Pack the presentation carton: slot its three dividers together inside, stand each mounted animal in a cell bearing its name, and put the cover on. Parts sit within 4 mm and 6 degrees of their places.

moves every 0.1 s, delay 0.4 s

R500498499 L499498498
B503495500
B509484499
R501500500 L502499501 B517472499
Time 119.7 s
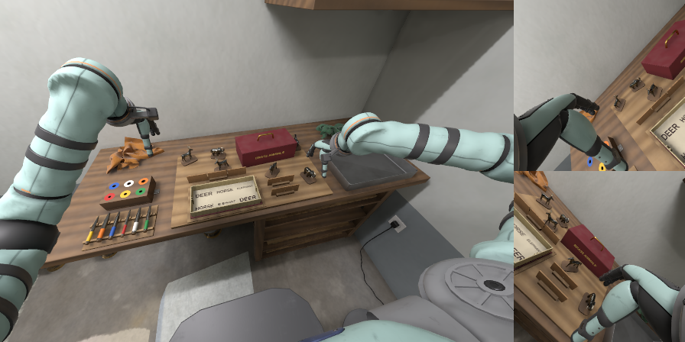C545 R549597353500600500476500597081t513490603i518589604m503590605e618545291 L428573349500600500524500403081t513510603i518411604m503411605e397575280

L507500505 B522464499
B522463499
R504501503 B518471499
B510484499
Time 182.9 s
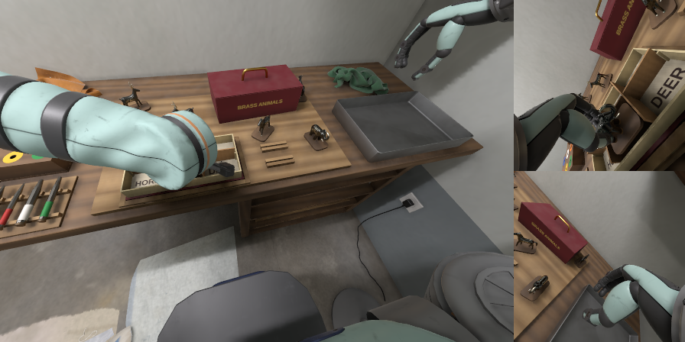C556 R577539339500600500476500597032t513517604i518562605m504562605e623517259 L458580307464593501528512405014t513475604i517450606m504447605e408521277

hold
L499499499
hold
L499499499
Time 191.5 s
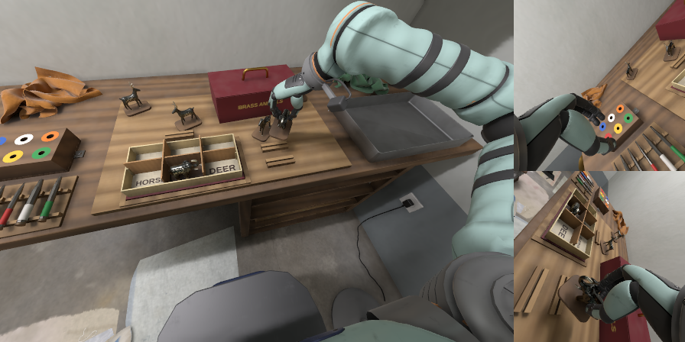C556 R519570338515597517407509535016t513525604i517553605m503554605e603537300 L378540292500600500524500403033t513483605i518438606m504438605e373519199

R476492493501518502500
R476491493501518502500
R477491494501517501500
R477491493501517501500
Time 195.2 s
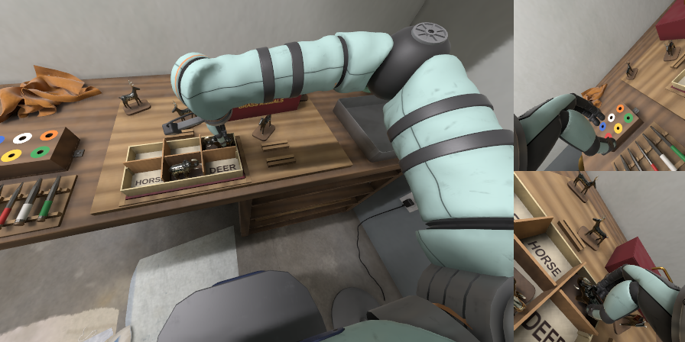C556 R482585329518598491477514596016t512525604i517553605m504554605e554528315 L378539291500600500524500403033t513483605i518438606m504438605e374518199

R501498500
R501498499
hold
Rt502511497
hold
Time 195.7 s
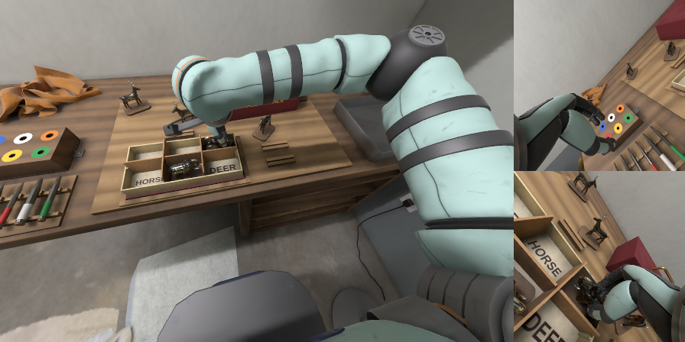C556 R482585329518598491477513596016t511525604i517553605m504554605e554529315 L378539292501600500524500403033t513483605i518438606m504438605e374519199

R501498499
hold
hold
hold
R501498499
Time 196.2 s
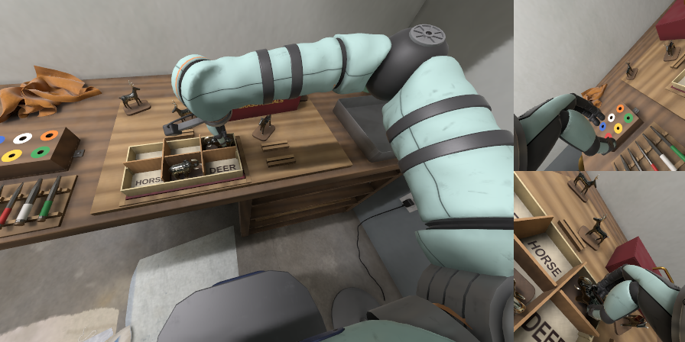C556 R482585329518598491477514596016t511525604i517553605m504554605e554529315 L378539292501600500524500403033t513483605i518438606m504438605e374518199

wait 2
Rt503511497
Rt503510498i500494499m500495498
Rt501504499i500498499m500498499 L502497499
Rt499500500i500501500m500501500
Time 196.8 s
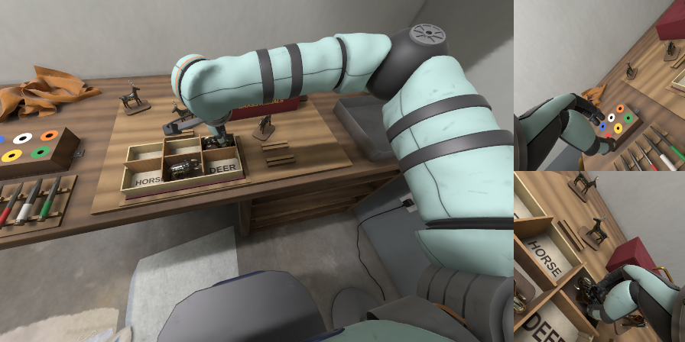C556 R482585329518598491477514596016t511525604i517553605m504554605e554528315 L378539292500600500524500403033t513483605i518438606m504438605e373518199

Rt499499500 L501497499500501501500
Rt500498500i500501500m500502500 L501498499
Rt500497500i500502500m500502500 L502498499500500500500
Rt500496500i500504500m500504500
R502492499 L501498499
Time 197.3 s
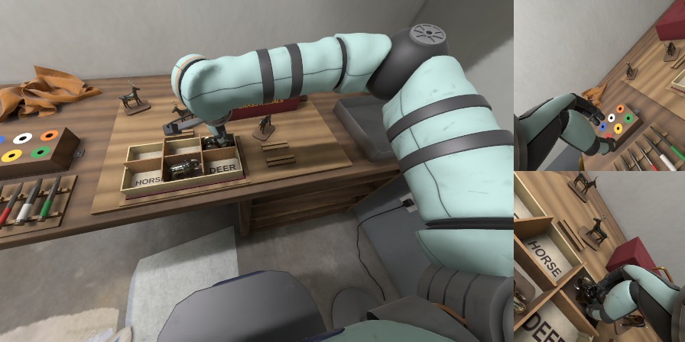C556 R482585329518598491477514596018t512525604i518554605m504555605e554528315 L378539292500600500524500403033t513483605i518438606m504438605e373518199

R503483499t501497500i500503500
R507479503501496500500
R513479507503492500500i500501500
R519485511504488500500i500501500
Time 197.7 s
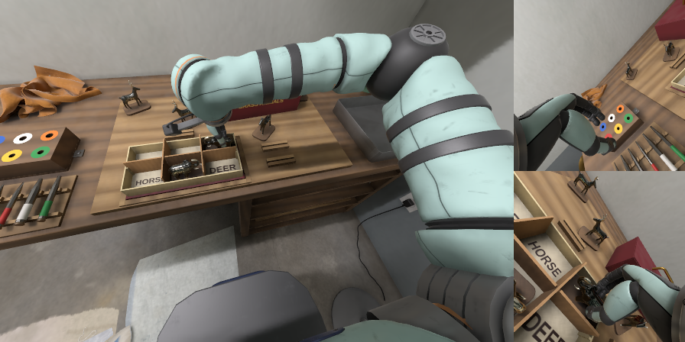C556 R482585329518598491477514596024t511521604i518557605m504558605e554528315 L379539292500600500523500403033t513483605i518438606m504438605e373519199

R522491514504484500500
R524495516504483501500
R524495516504483501500
R524494515504483501500
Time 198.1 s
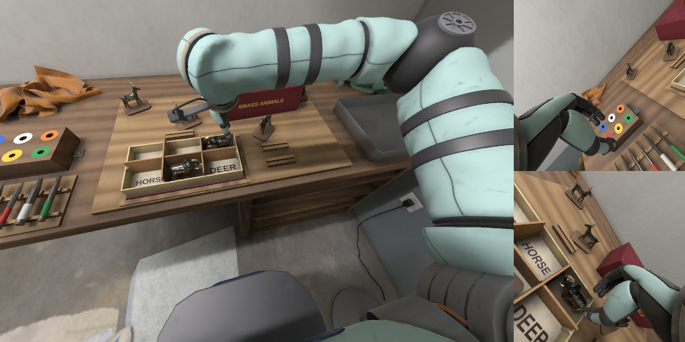C556 R485577331519598495469511594028t512519604i518559605m504560605e558525314 L378539292500600500523500403033t513483605i518438606m504438605e374519199

R524494515505483502500
R524495515505483502500
R524495515504483502500
R523496515503484502500
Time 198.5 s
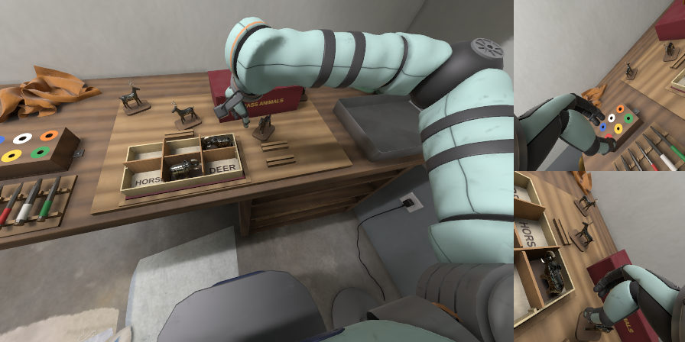C556 R495575339518598506445505584028t512519604i518560605m504560605e573530313 L378539292500600500523500403033t513483605i518438606m504438605e373519199

R522498514503484502500
R517503510503487502500
R510508505502491502500
R504507502501495501500
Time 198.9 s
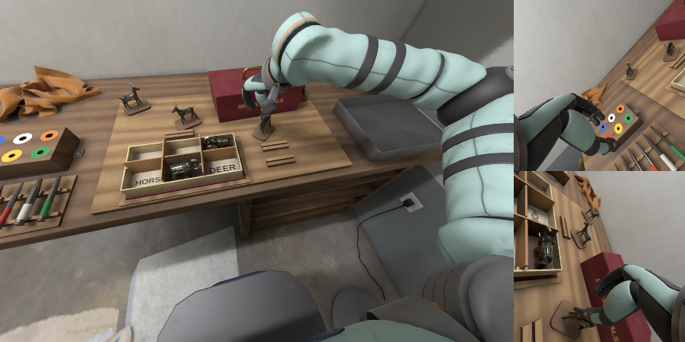C556 R505573346512598516426498567028t512519604i518560605m504560605e588536309 L378539292500600500523500403033t513483605i518438606m504438605e373519199

hold
hold
hold
hold
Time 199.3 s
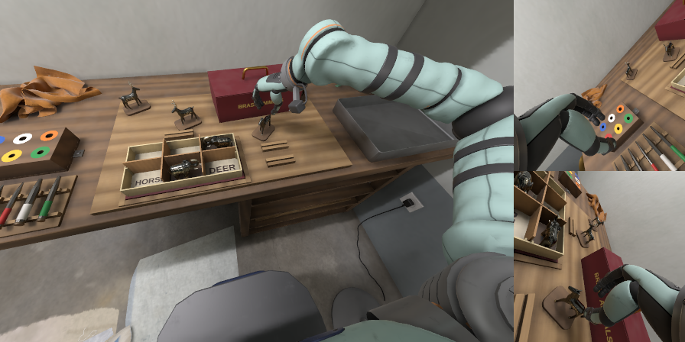C556 R511575350506598521416493553028t512519604i518560605m504560605e597540304 L378539292500600500523500403033t513483605i518438606m504438605e373519199

hold
hold
R500499498
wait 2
R501508499
R501518499501499501500
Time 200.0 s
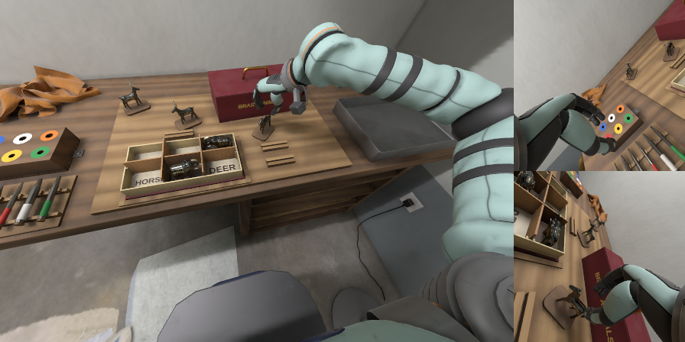C556 R511576350506598521415493553028t512519604i518560605m504560605e597541304 L378539292500600500523500403033t513483605i518438606m504438605e373519199

R501521499
R501519499500500500500
R501511498
hold
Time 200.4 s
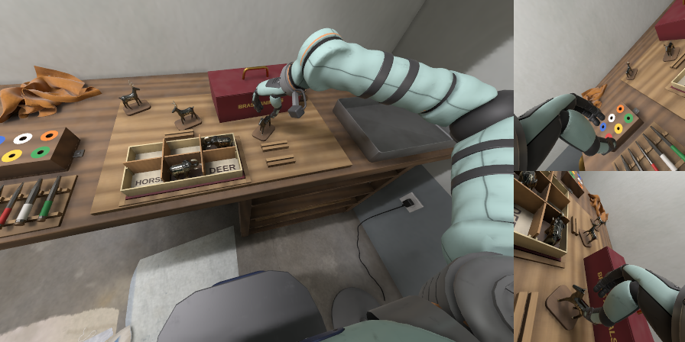C556 R510579350505598521415493552028t512519604i518560605m504560605e597541304 L378539292500600500523500403033t513483605i518438606m504438605e373519199

hold
hold
Rt500504500i500495500m499495500
hold
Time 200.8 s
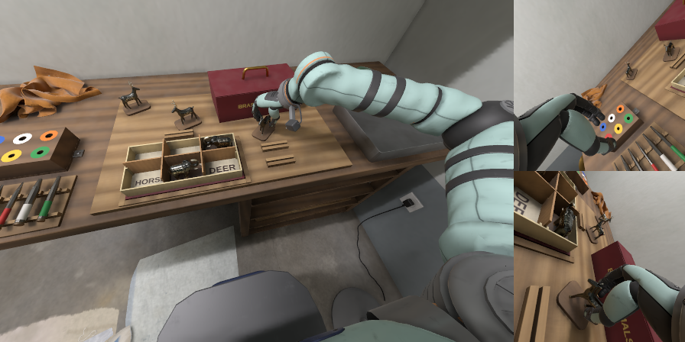C556 R510586350505598522415493552028t512519604i518560605m504560605e598546304 L378539292500600500523500403033t513483605i518438606m504438605e373519199

Rt500504500i500495500m500495500
Rt500504500i500495500m500494500
Ri500495500m500495500
Rt500503500i500495500m500494500
Rt500503500i500495500m500499500
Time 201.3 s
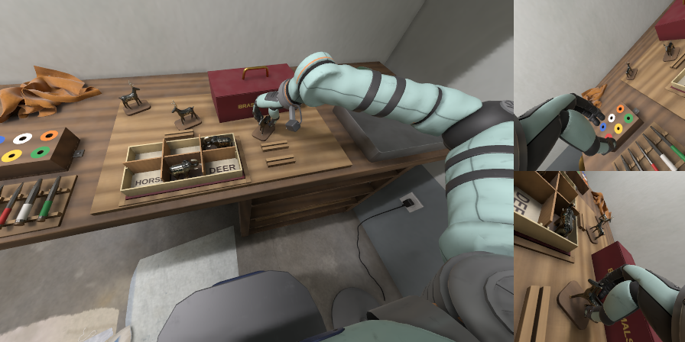C556 R510585350505597522415493552021t512522604i518556605m503556605e598546304 L378539292500600500523500403033t513483605i518438606m504438605e373519199

Rt500504500i500495500
Rt500499500
Rt501504499i500497499m500497499
Rt501508497i500495497m500495498
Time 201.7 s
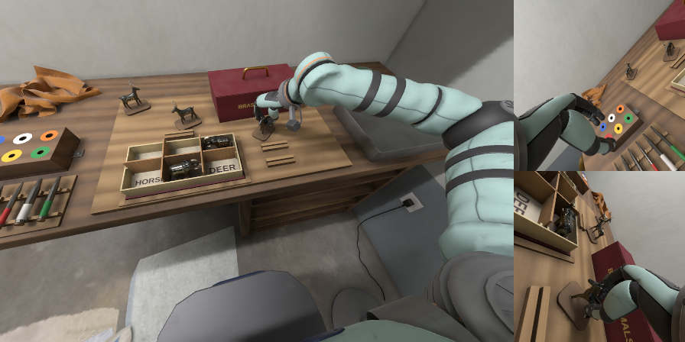C556 R510585350505597522415493552013t512525604i518551605m503551606e598546304 L378539292500600500523500403033t513483605i518438606m504438605e373519199

Rt501512496i500494497m500494498
Rt501511497e498508501
R500498499e498517501
Ri499494498e496523501
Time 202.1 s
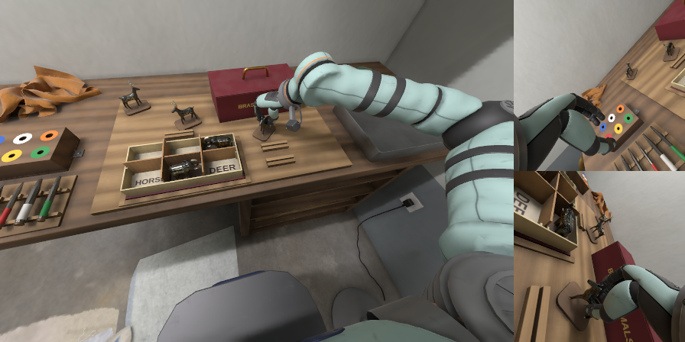C556 R510585350505597522415493552012t513525605i518548606m503550606e598546304 L378539292500600500523500403033t513483605i518438606m504438605e373519199

Re495526501
R501492499e495516501
R501482499e497500502
R498469498
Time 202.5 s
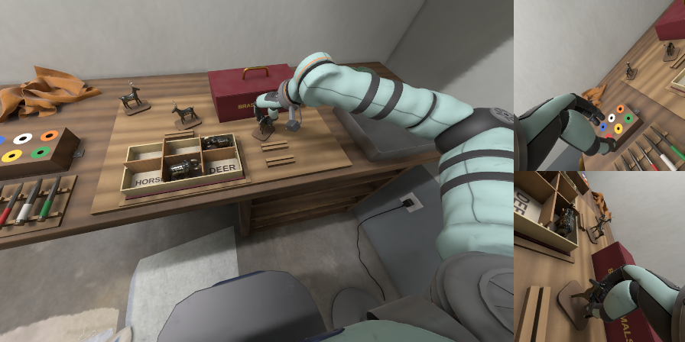C556 R510586350505597522415493552010t513527604i518548605m503549605e598549304 L378539292500600500523500403033t513483605i518438606m504438605e373519199

R494459494500502500500
R483461487500506500500
R469472478500510500500
R461484473500512500500
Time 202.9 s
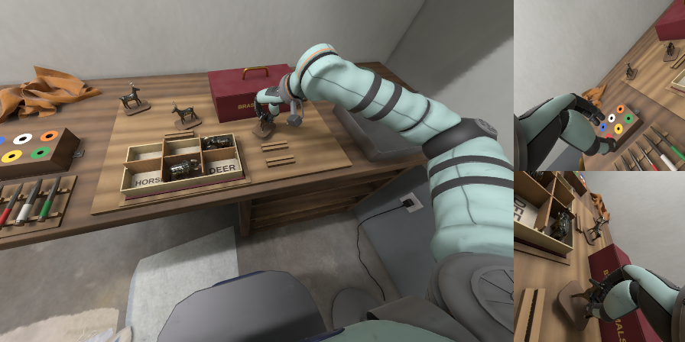C556 R510581350505598522415493552010t513527604i517548605m503549605e596555304 L378539292500600500523500403033t513483605i518438606m504438605e373518199

R458490471500513500500
R457494469500514500500
R457495469500514501500
R457494469500514501500
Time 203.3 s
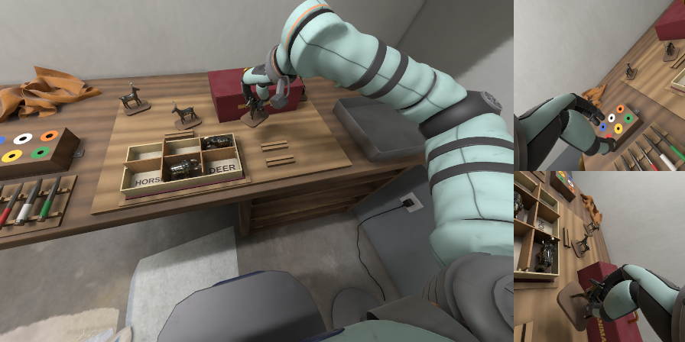C556 R500567343507598521421493561009t513527604i517548605m503549605e589545309 L378539292500600500523500403033t513483605i518438606m504438605e373519199

R458494470500514500500
R458495470500514500500
R458495470500513501500e442478488
R459494470500513501500t499510497e442480482
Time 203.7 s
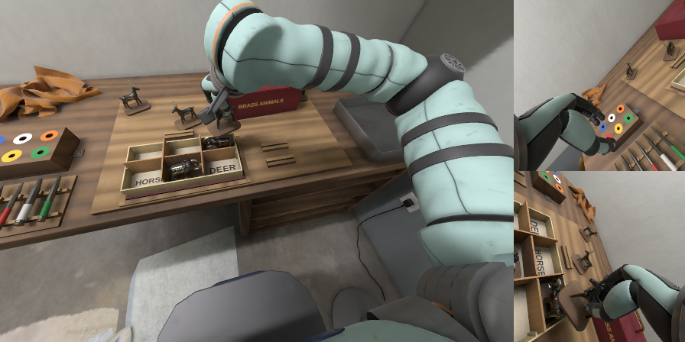C556 R481565330512597519436493576009t513527604i517548605m503549605e568536315 L378539292500600500523500403033t513483605i518438606m504438605e373519199

R459494470500514501500e443481476
R459495470500514501500
R459497470500513501500
R468505476500510501500
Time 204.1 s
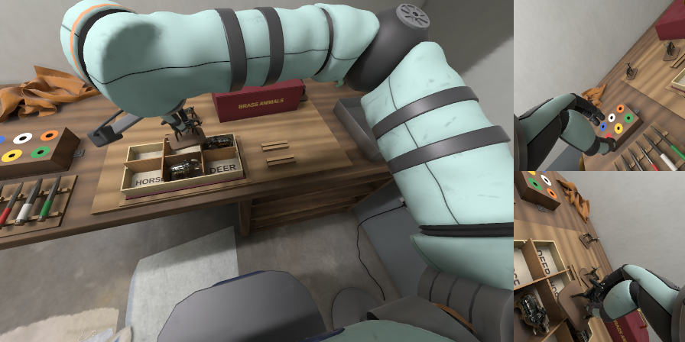C556 R462564318516597516453493588009t513527604i517548605m503549605e542524312 L378539291500600500523500403033t513483605i518438606m504438605e374518199

R482517486500506501500e474514487
R494520495e488522500
R500515499
R502507499500500501500
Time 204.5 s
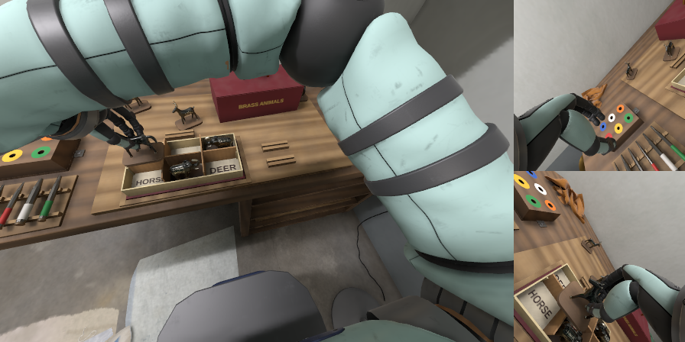C556 R444563305519597513472493596009t512527604i517548605m503549605e517516300 L379539292500600500523500403033t513483605i518438606m504438605e374519199

hold
hold
hold
hold
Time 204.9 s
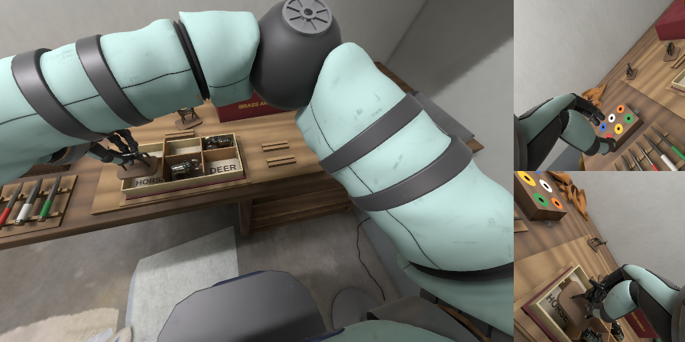C556 R441571303519597512476493597009t512527604i517548605m503549605e510521296 L379539292500600500523500403033t513483605i518438606m504438605e374519199

hold
hold
R502498499
hold
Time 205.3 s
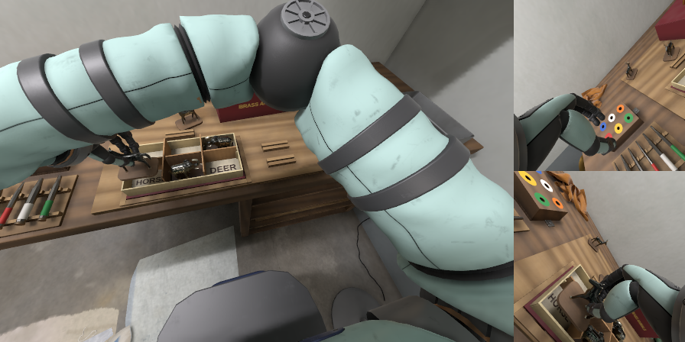C556 R441571303519597512476493597009t512527604i517548605m503549605e510521297 L379539292500600500523500403033t513483605i518438606m504438605e374519200

hold
R502504500501499501500
R502511499501498501500
R501516499
R501518499
R502517499
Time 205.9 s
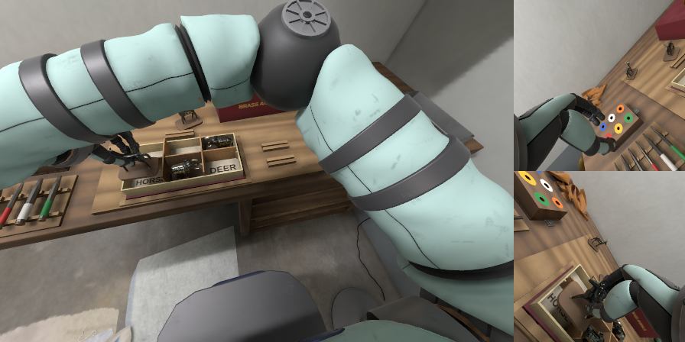C556 R441571303519597512476493597009t512527604i517548605m503549605e510521297 L379539292500600500523500403033t513483605i518438606m504438605e374519199

R501514499
R501510499500500501500
R502507499
hold
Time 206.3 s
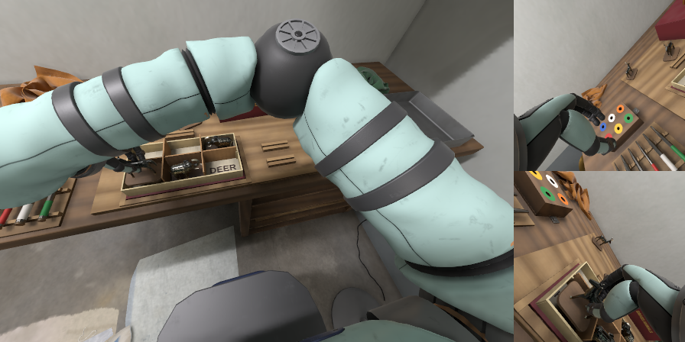C556 R441579303518598513474492596009t512527604i517548605m503549605e510526298 L379539292500600500523500403033t513483605i518438606m504438605e374519199

hold
hold
R501498499t501505499i500497499m500497499
Rt500501500i500499500m500499500
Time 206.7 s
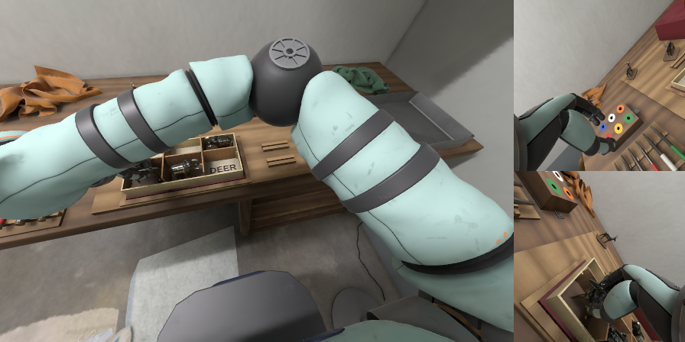C556 R441585303517598513474492596009t512527604i517548605m503549605e509529299 L379539292500600500523500403033t513483605i518438606m504438605e374519199

Rt500499500i500501500m500501500
Rt500498500i500502500m500502500
Rt500498500i500503500m500503500
Rt500497500i500503500m500503500
Rt500492500i500510500m500510500
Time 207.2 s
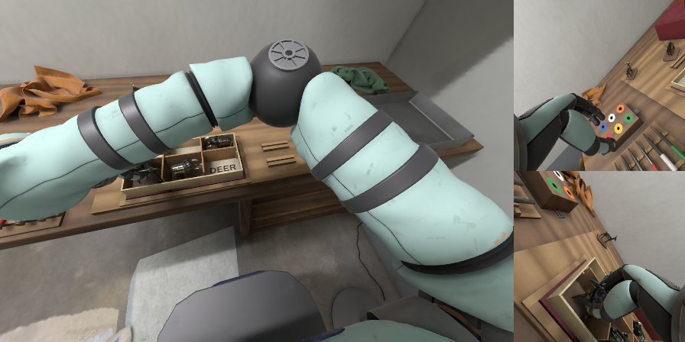C556 R441585303517598513474492596010t512526604i518548605m503549606e509529299 L379539292500600500523500403033t513483605i518438606m504438605e374519199

Rt501494500
Rt501496500
Rm501507500
Rm501505500
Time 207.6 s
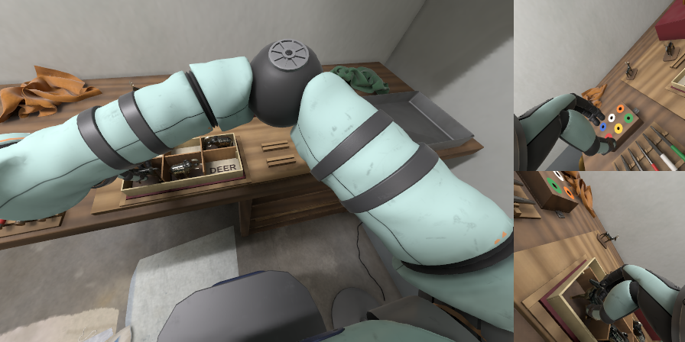C556 R441585303517598513474492596016t512524604i518551605m503552606e509529299 L379539292500600500523500403033t513483605i518438606m504438605e374519199

Ri500501500m501506500
Rm501506501
Rm500506502
Rm500506502
Rm500506502
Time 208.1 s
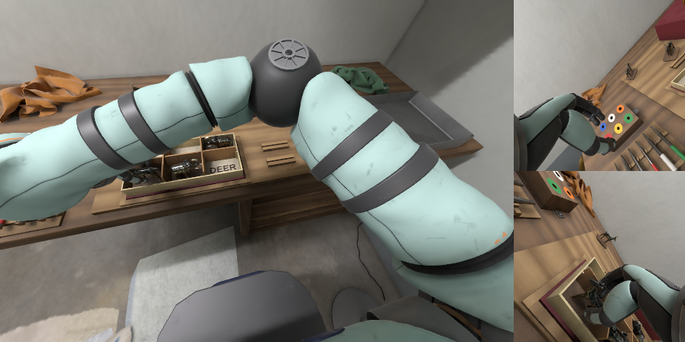C556 R441585303517598513474492596028t512519604i518560605m504559604e509529299 L379539292500600500523500403033t513483605i518438606m504438605e373519200

R501494501m500506502
R501483501
R506473504500502500500
R514468510499505502500m500498500e514485506
R525473520499509504500m500496499
R535485530498513504500
R540493536498515505500
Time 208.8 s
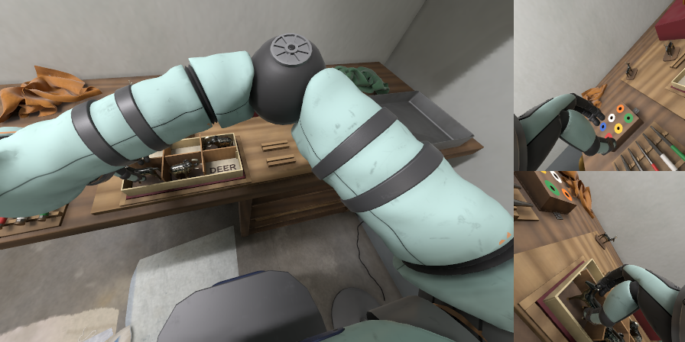C556 R441581303517598513474492596031t512519604i518560605m504564606e510527298 L379539292500600500523500403033t513483605i518438606m504438605e374519200

R541495537499516505500m500499500
R541495536499516505500e536500515
R542494536499516506500e537503514
R542494536500516506500
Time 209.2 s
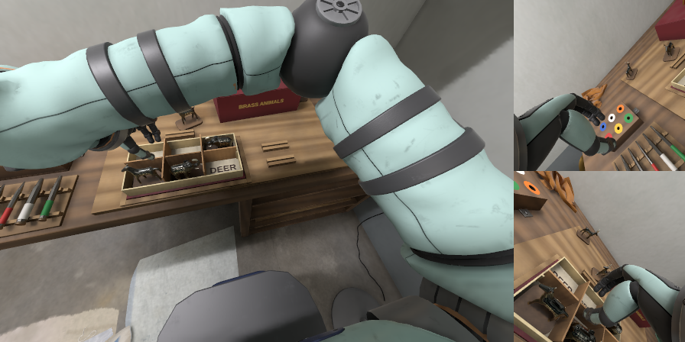C556 R450571312514599509487493599030t512519604i518560605m504561605e520520303 L379539292500600500523500403033t513483605i518438606m504438605e374519200

R542495536500516505500
R541495536501516505500
R541495536501516505500
R541495536501516505500e531508504
